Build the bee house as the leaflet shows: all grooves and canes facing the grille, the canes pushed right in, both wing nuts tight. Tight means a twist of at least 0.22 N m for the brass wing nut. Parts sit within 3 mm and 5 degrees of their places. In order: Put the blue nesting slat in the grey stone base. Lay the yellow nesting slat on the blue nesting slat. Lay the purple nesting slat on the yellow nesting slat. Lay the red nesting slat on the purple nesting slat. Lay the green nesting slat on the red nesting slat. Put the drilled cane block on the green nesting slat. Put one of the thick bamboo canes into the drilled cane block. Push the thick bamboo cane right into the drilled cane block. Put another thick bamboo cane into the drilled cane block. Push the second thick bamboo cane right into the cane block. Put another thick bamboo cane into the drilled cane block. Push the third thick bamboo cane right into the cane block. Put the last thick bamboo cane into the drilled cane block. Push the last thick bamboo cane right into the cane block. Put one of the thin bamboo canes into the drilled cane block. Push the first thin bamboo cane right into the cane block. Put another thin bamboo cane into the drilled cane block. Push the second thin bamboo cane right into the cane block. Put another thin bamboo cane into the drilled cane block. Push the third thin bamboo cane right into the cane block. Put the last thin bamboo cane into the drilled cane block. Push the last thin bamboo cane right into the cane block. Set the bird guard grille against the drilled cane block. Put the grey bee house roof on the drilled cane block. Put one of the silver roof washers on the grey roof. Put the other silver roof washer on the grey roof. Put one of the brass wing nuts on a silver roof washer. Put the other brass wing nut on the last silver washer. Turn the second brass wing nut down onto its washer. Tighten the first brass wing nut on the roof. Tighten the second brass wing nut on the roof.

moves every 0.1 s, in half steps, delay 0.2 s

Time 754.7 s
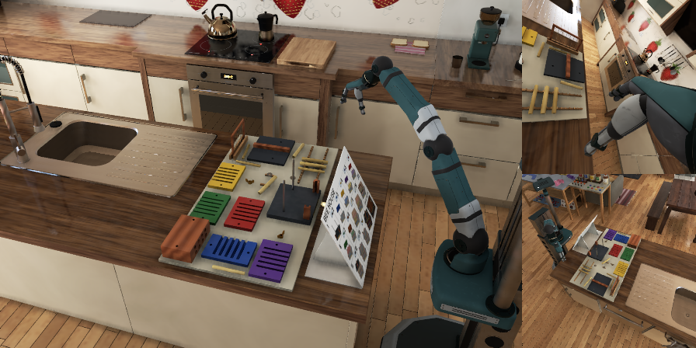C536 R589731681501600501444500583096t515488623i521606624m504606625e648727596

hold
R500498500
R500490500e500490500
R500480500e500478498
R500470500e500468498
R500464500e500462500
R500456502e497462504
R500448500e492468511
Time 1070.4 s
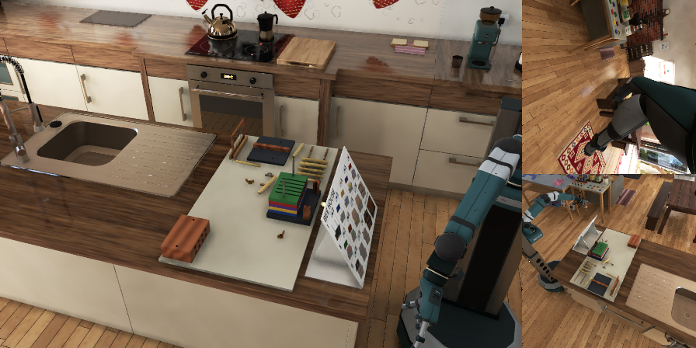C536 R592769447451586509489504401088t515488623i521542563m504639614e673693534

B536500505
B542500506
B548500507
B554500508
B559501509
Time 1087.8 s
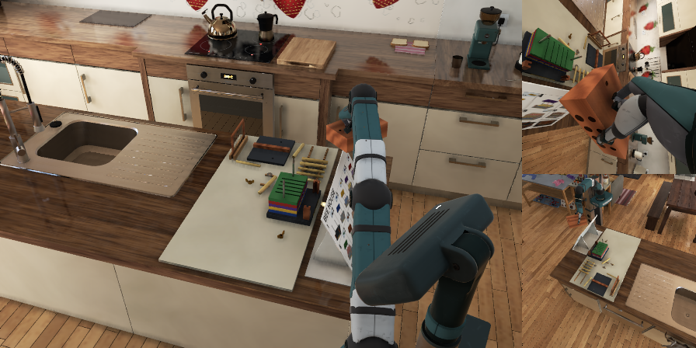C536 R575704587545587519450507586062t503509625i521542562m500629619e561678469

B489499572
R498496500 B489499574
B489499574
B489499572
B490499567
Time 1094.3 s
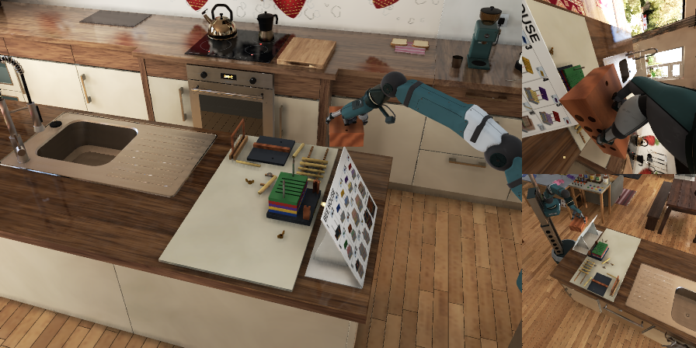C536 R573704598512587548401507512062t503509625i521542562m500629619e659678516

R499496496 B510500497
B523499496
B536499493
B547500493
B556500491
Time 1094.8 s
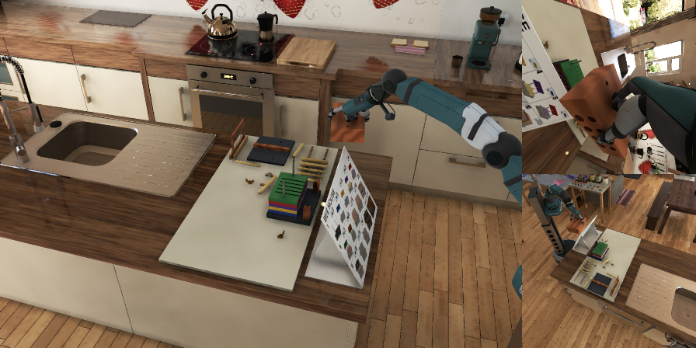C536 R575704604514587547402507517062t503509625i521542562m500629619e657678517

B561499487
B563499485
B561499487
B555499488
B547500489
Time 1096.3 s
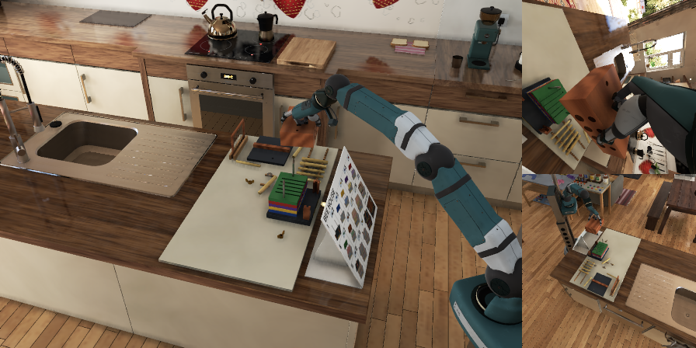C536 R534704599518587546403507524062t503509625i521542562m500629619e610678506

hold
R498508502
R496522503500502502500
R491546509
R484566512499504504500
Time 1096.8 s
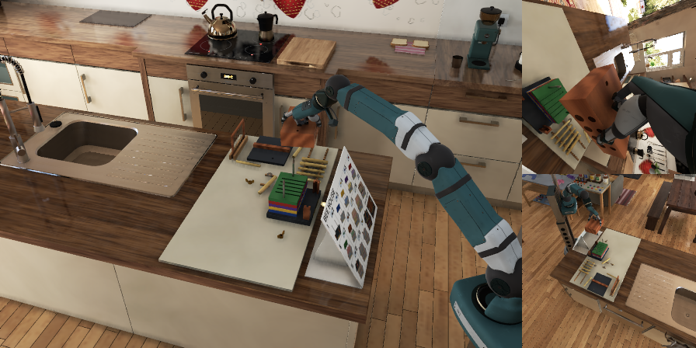C536 R535705599518587546403507524062t503509625i521542562m500629619e610678506

R482582516499504504500
R479592517499504504500
R477596519499504506500
R477594519499506506500
R480586515499504506500
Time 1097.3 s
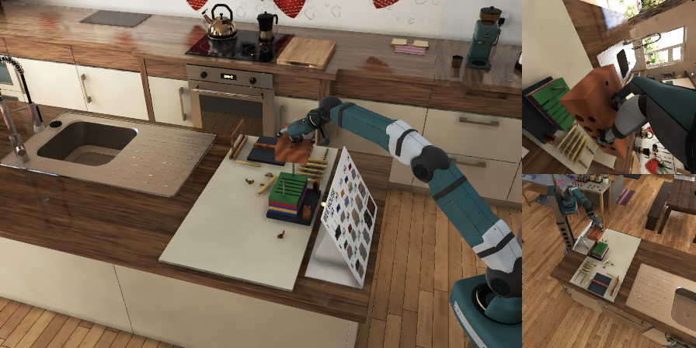C536 R530727603517588544404504528062t503509625i521542562m500629619e608682508

R484576514499504504500
R489552509
R493530505500502502500
R496512501
hold
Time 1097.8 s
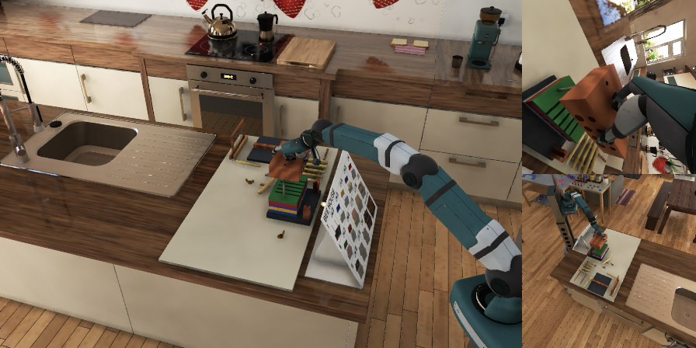C536 R526747607515590542405502531062t502509625i521542562m500629619e604691512

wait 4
R500496498
hold
hold
hold
R500500500
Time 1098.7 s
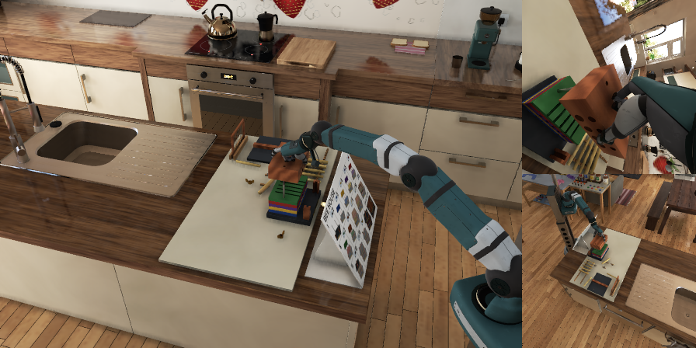C536 R525748607515590542405501531062t503509625i521542562m500629619e604692513

R500510500e500514500
R500520500e500524500
R502520498e500524498
Re500508498
hold
R500496500
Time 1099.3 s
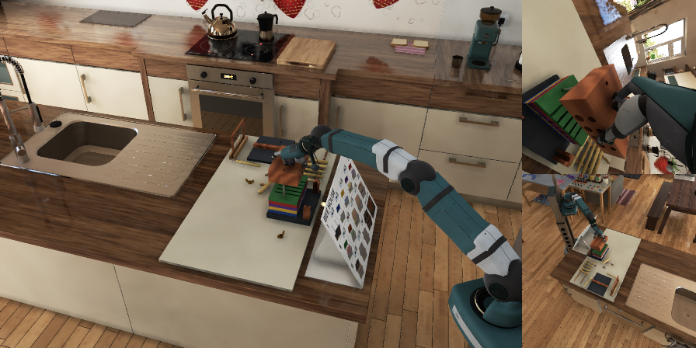C536 R525752607515590542405501531062t502509625i521542562m500629619e604696513

hold
hold
hold
R500508498e500510500
R500524498e500526500
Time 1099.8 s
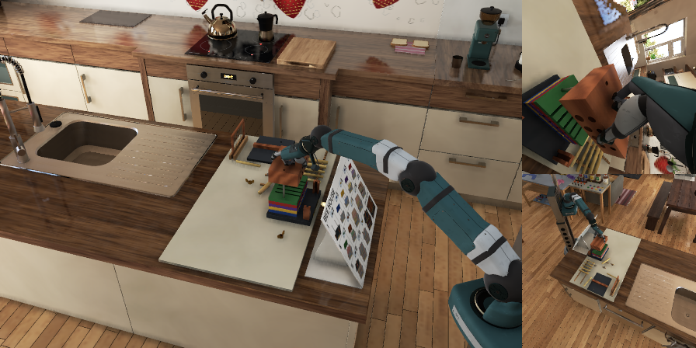C536 R525752607515590542405501531062t502509625i521542562m500629619e604697513

R500542500e500540500
R502550500e500542500
R502550500e500544500
R500544498e500544500
R500540498e500544500
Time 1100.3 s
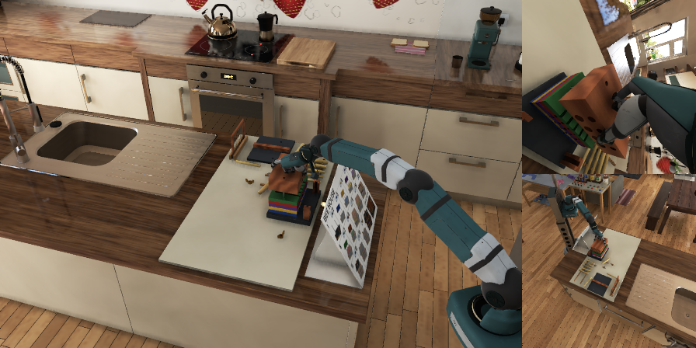C536 R525762607515590542405501531062t502509625i521542562m501629619e604704513

R500528500e500540500
R502510500e500522500
hold
hold
hold
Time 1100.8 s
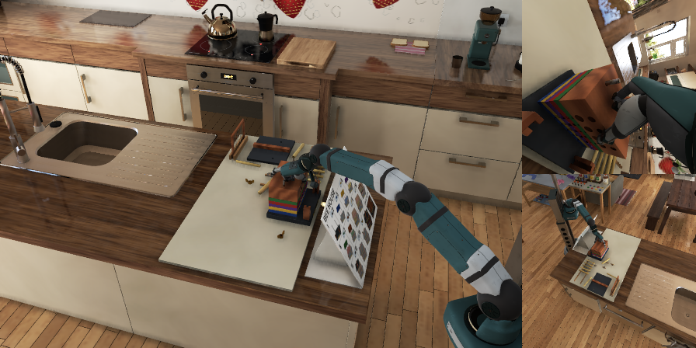C536 R525769607515590542405501531062t502509625i521542562m500629619e604715513

hold
Rt510496501i499500501m500508495
Rt510492501m500512492
Rt510495501m500513491
R498504498t510492500
Rt506489498m502501500
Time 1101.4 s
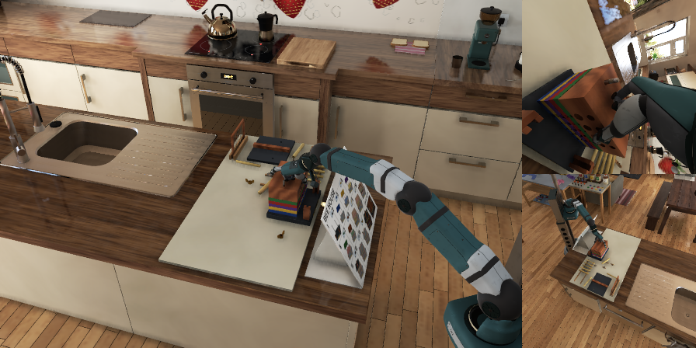C536 R526769608515590542405501531072t510504626i520542563m501638613e604714513

Rt502488497m503498503
Rt498492498m502497504
R500500500t498495498m501498502
hold
Rt500498499m501499500
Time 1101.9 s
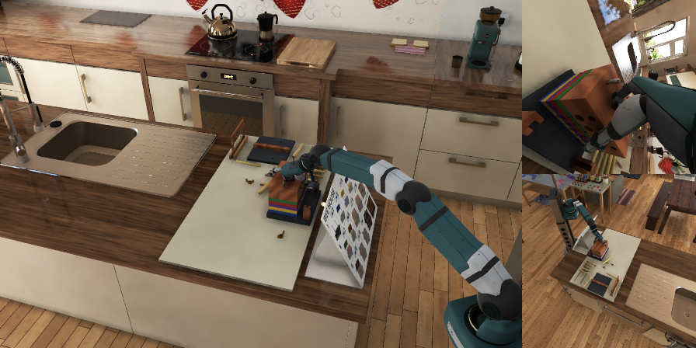C536 R525770607515590542405501531086t516490624i520542563m503641613e604714513

hold
hold
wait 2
R500496500
R500484500e500484500
R500468500e500466500
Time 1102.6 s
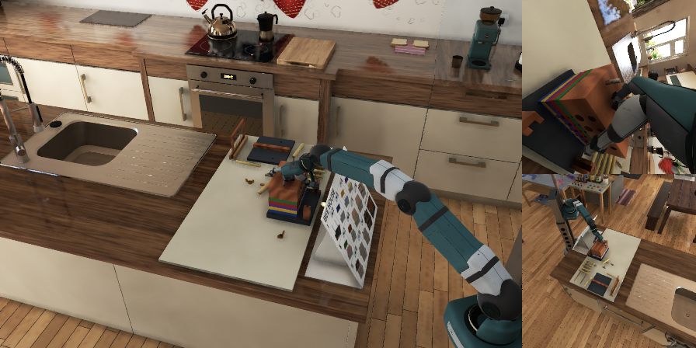C536 R525770607515590542405501531088t515488623i520542563m504639614e604714513

R500454500e500456500
R500446500e500456500
R500448500e500456500
R500456500e500458500
R500460500e500458500
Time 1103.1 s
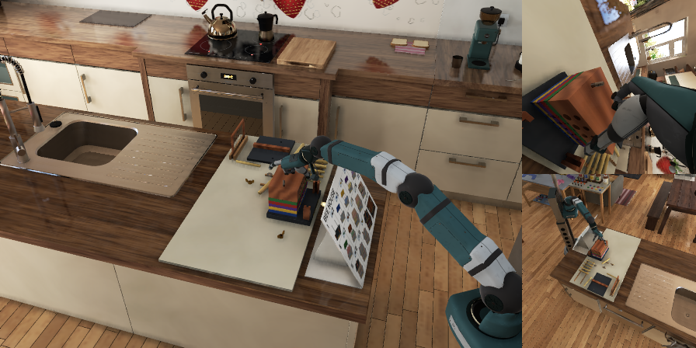C536 R525760607515590542405501531088t515488623i520542563m504639614e604706513

R500458500e500458500
R500462498e500458500
R500476498e500464500
Re500480500
hold
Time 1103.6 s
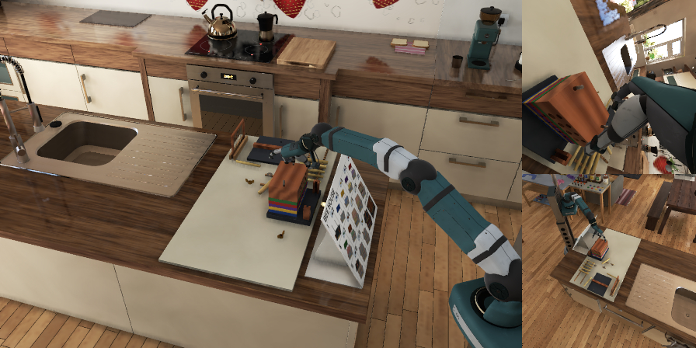C536 R525749607515590542405501531088t515488623i520542563m504639614e604695513

R500500500
hold
hold
Ri500498502
Ri500494520m500486508
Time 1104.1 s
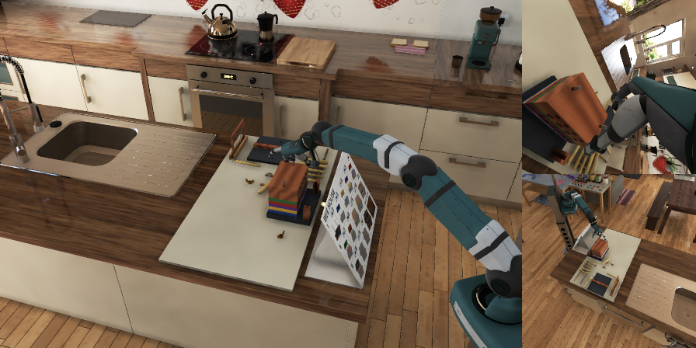C536 R525748607515590542405501531088t515488623i520542563m504639614e604692513

Ri500507548m500441509
Ri499543558m501415484
Ri497565538m502428453
Ri495555510m501465455
hold
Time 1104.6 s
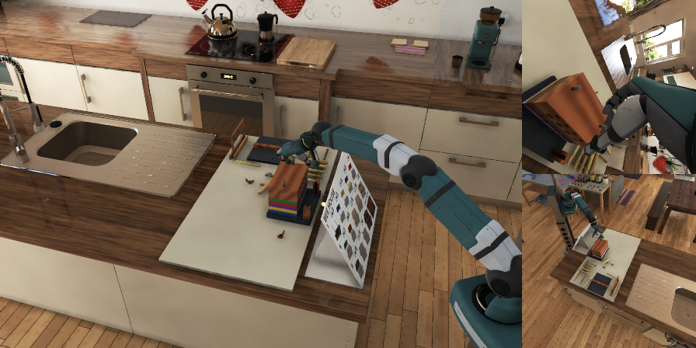C536 R525747607515590542405501531061t515488623i520550614m505578621e604692513

Ri498509497m501499492
hold
hold
hold
hold
hold
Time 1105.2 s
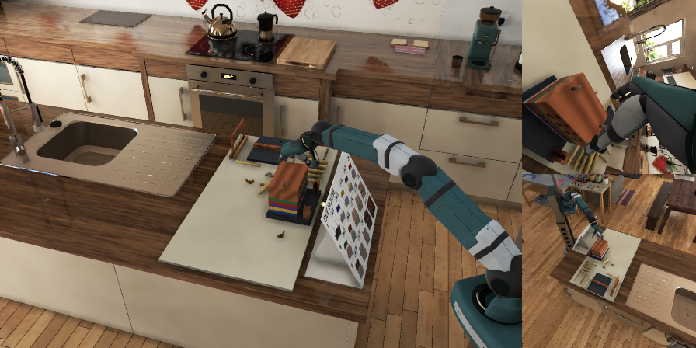C536 R525747607515590542405501531071t516488623i516603625m506544574e604692513

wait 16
R501490494498502502500t500504501i500497501
R500478486494506503500t500518502i500487501
R500456470489512509500
R500440458484518512500t500514500i500490499
R499426447480524515500t499511500i499491500
R498418443478526517500t499513500i499489500
R498414441478526517500t500513500i500488500
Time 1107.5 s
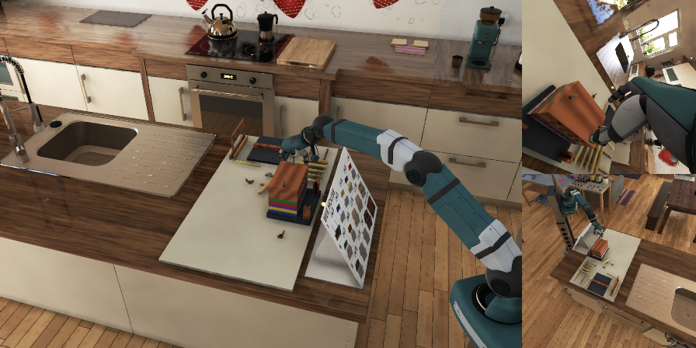C536 R525739601513593534408498539047t516505625i516589626m506544574e605686509

R500416441476526515500t500510500i500489500
R501424446478526513500t500508500i500488500
R498434451480522511500t500508500i500489500
R499452466487516508500t500508500i500493500
R499470480491510505500t500504500i500496500
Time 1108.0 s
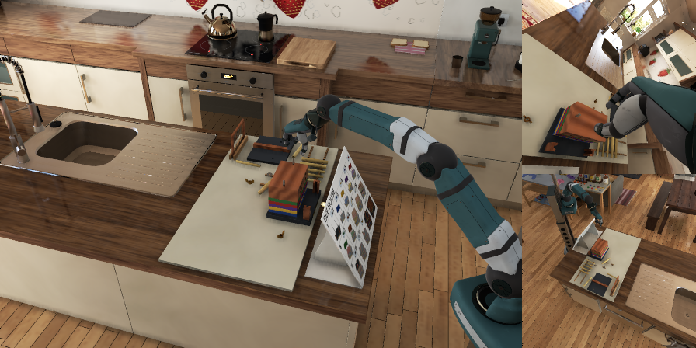C536 R525719587505599514420496559024t515521625i515574626m506544574e609674501

R499486490t500501499i500496499
Rt500502500i500499500
R500500498500500500500
Rt500501500
hold
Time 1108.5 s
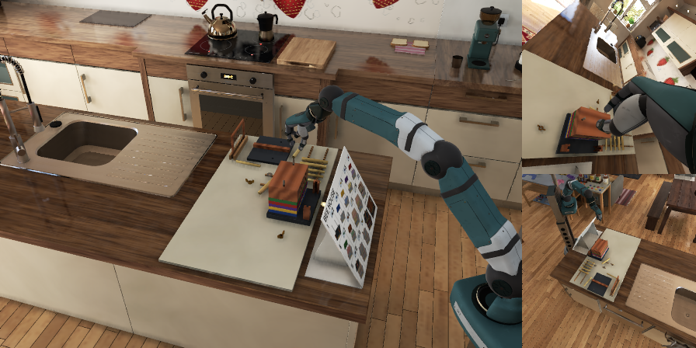C536 R524710580500600504427497568011t515528624i515563625m507544574e610672499

hold
hold
R498502500
hold
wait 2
R500500500 B500500501
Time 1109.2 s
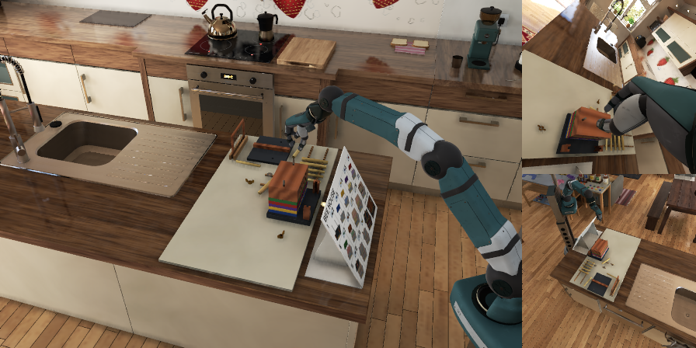C536 R524710580500600504427497568010t515529624i515564626m507544574e610672498

B500500509
B500500524
B500500541
R498500498 B500500554
R498500498 B500500564
B500500569
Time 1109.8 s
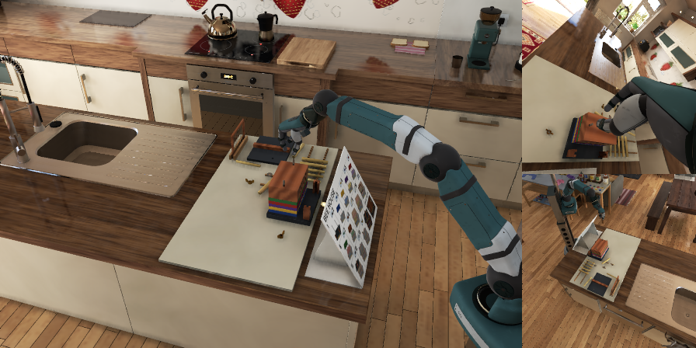C536 R519711573499600504424497564010t515529624i515564626m507544574e608672495

R500500498 B500500569
B500500564
B500500554
B500500541
R500500502 B500500525
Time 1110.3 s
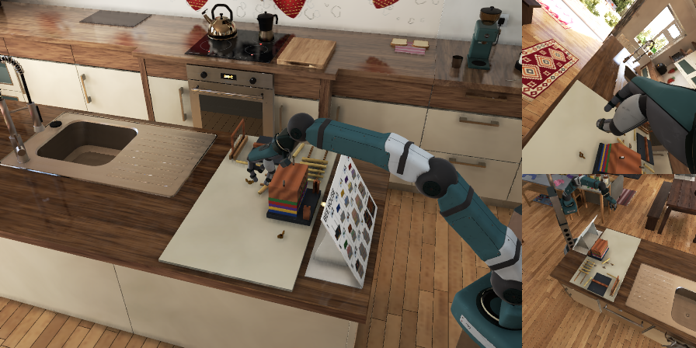C536 R494711529498600504409497542010t515529624i515564626m507544574e601672479

R502498502 B499500510
R501500504 B495500504
B488500508
B481500516
B474500522
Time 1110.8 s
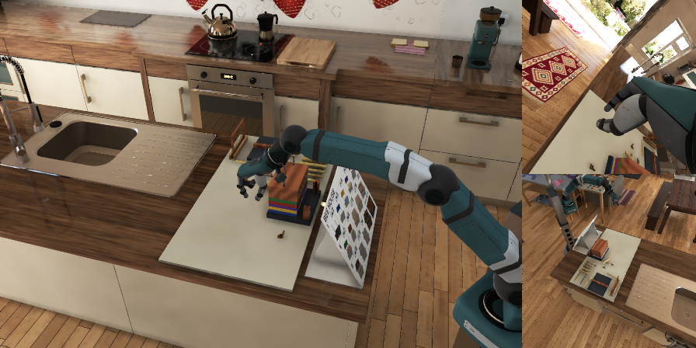C536 R489710515498600504406497534010t515529624i515564626m507544574e600672474

R502498498 B467499528
R500498498 B461499534
B455498538
B449498542
B444498546
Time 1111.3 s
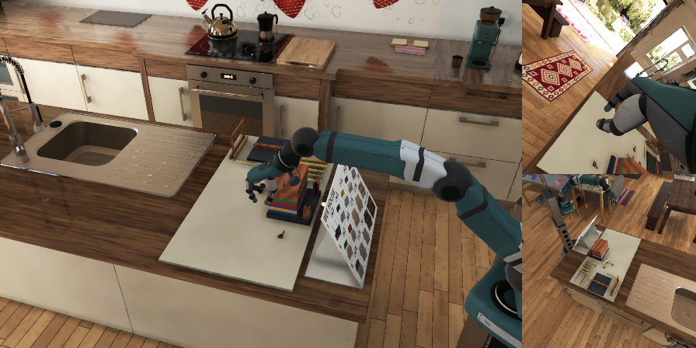C536 R497710509498600504404497526010t515529624i515564626m507544574e611672477

B440497549
B436497553
R500500498 B432496555
B430496557
B428496557
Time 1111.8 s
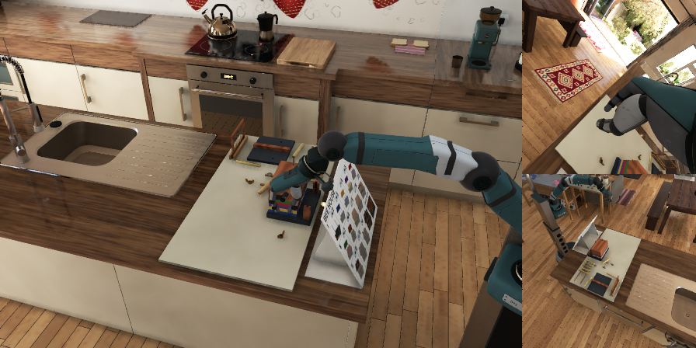C536 R513710499497600503400497509010t515529624i515564626m507544574e631672488

B427496557
B427496559
B427496559
B429496558
B431496557
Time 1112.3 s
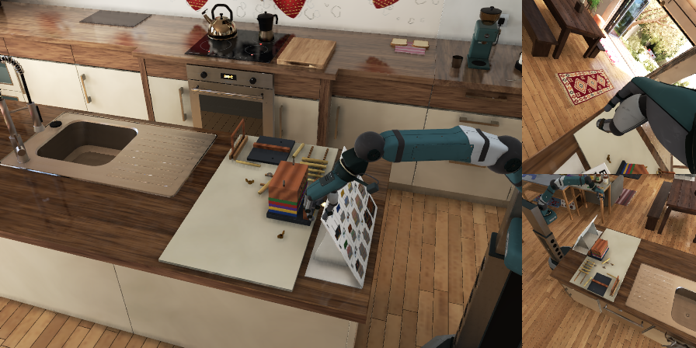C536 R537710491496600502401497487010t515529624i515564626m507544574e654672506

B433496554
B436496550
B440497547
B445497543
B449498540
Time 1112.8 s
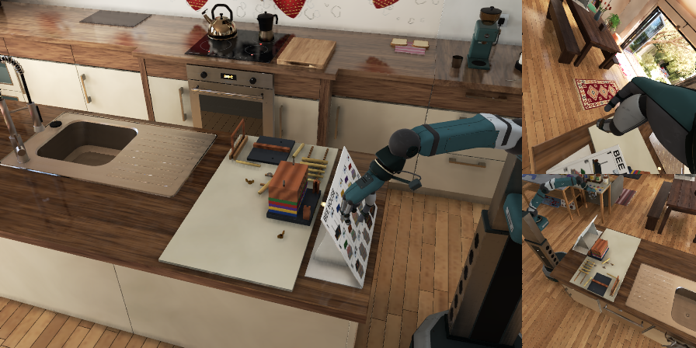C536 R560710488496600502406497466010t515529624i515564626m507544574e671672527

B455498535
B461498531
B468498526
R498502498 B475499519
B482499512
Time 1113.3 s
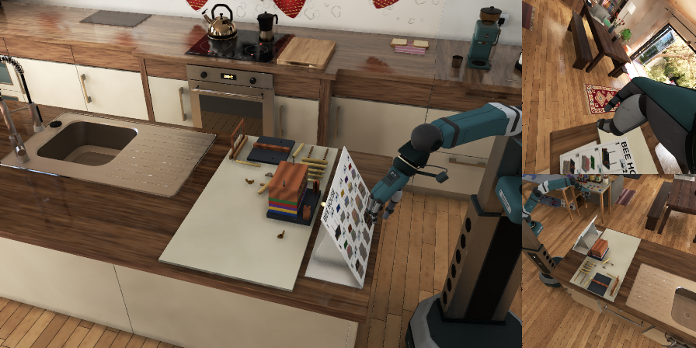C536 R576710489496600501412497452010t515529624i515564626m507544574e681672544

R498500502 B489499508
R500500498 B495499504
B493499495
B482499482
B469500466
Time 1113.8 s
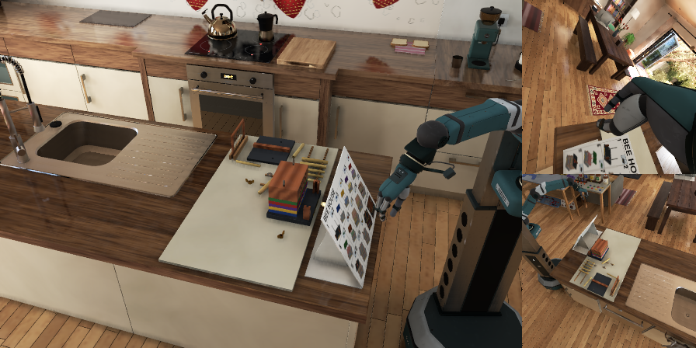C536 R581710492496600501414497449010t515529624i515564626m507544574e683672551

R498496514 B458501450
B449502439
R500500502 B442503431
B437505426
B435505424
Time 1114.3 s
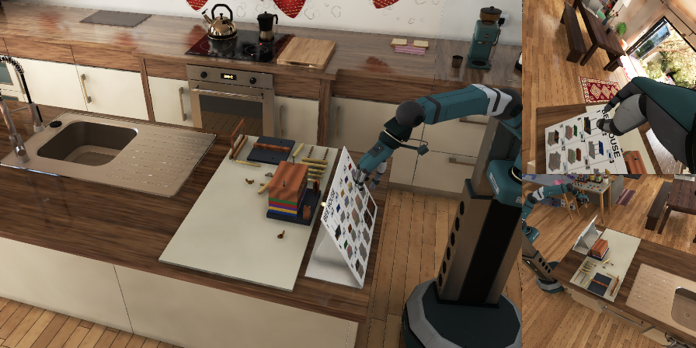C536 R570711528496600502409497459010t515529624i515564626m507544574e679672575

B436505427
B438505431
B444505437
B452504447
B461503460
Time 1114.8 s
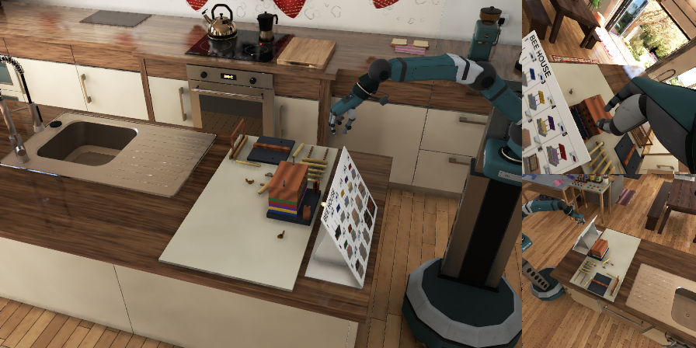C536 R564711608496600503401497485010t515529624i515564626m507544574e681672624

R499500492 B472502473
B485502486
R499502494 B499502493
B512501487
B524501470
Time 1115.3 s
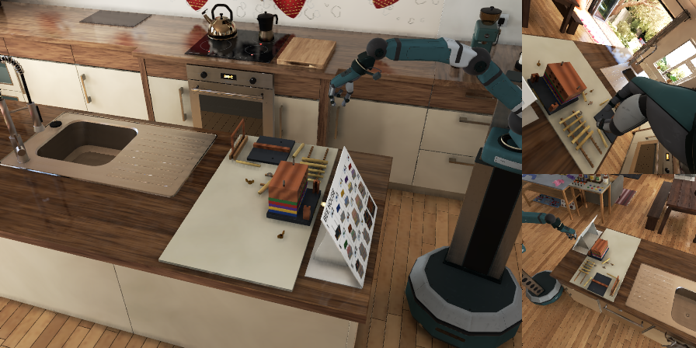C536 R569710651497600503400497499010t515529624i515564626m507544574e687672650

R498500502 B535500453
R497502504 B545499439
B552498430
R498502500 B556497425
B558497423
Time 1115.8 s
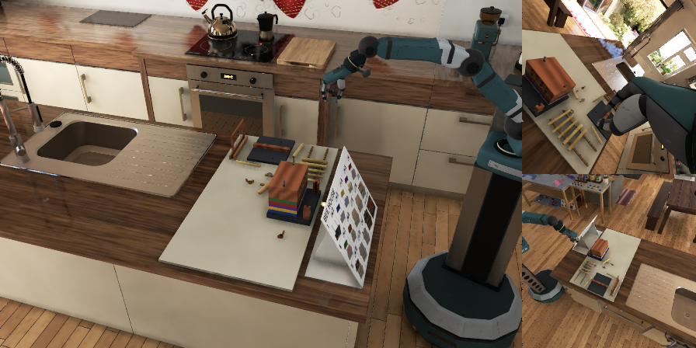C536 R562710658497600503400497508010t515529624i515564626m507544574e678672646

B557496424
B552497429
B545497440
R502498502 B535498453
B524499467
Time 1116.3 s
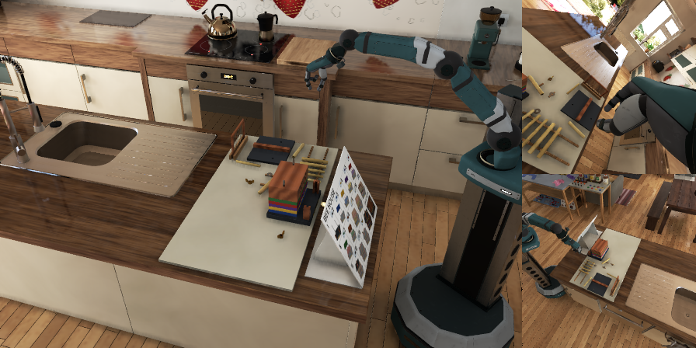C536 R549711684498600504406497533010t515529624i515564626m507544574e659672644

R502498500 B512499484
R502498498
hold
hold
hold
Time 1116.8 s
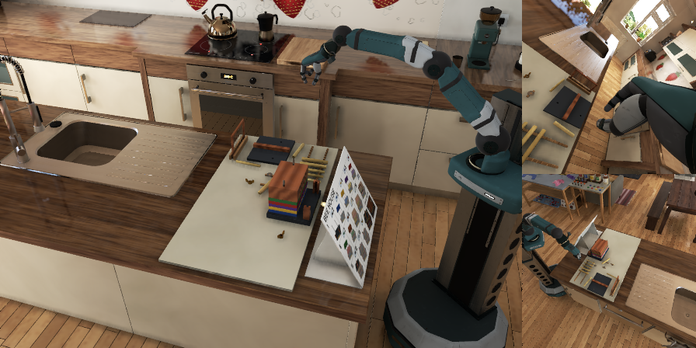C536 R546711698499600504411497545010t515529624i515564626m507544574e651672644

hold
hold
hold
hold
R498512500
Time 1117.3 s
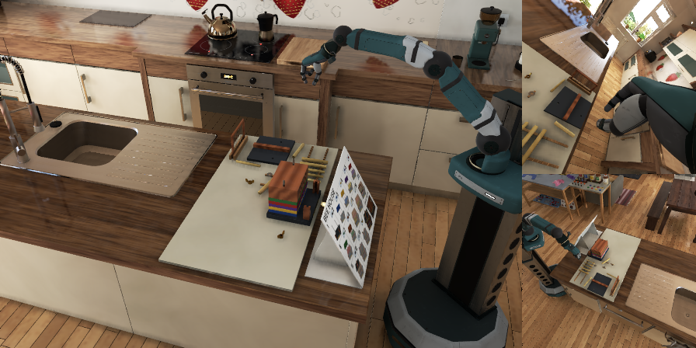C536 R546710698498600504410497544010t515529624i515564626m507544574e651672644

R498526502
R494550503
R491572507
R489590507
R489600509
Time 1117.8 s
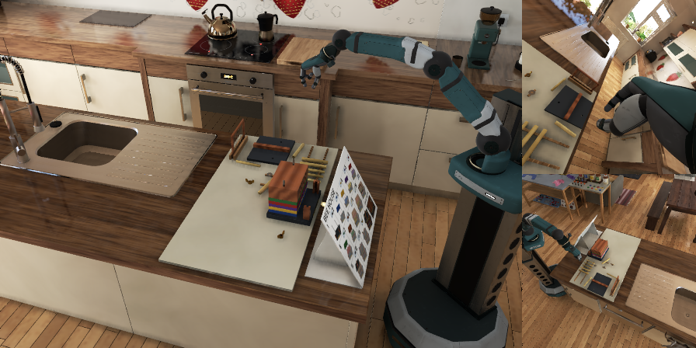C536 R545716698499600504410497544010t515529624i515564626m507544574e651672644

R489604507
R489604509
R489604509
R487604508
R487604506
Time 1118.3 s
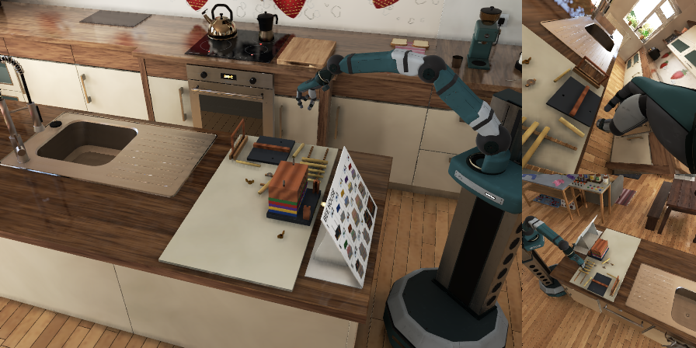C536 R542740700499600504410497544010t515529624i515564626m507544574e647677646

R489604507
R489602509
R489602509
R489594507
R491582507
